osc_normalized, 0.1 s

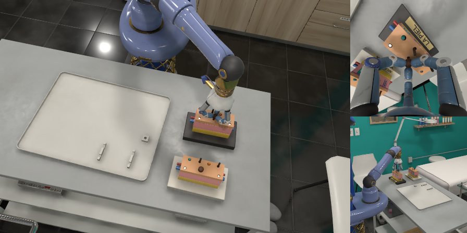R 538 374 927, 0 2 -100, -29 96 2, 12, tips 0 -15 132, 13 7 132, -12 6 132. Base. Camera 1162 271 1805, -56 -3 -83, -20 98 9

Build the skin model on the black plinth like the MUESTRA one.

[-0.002, 0.002, -0.008, 0.000, 0.000, 0.000, 1.00, 0.000, 0.000, 0.000, 0.000, 0.000, 0.000, 0.000, 0.000, 0.000, 0.000, 0.000, 0.000]
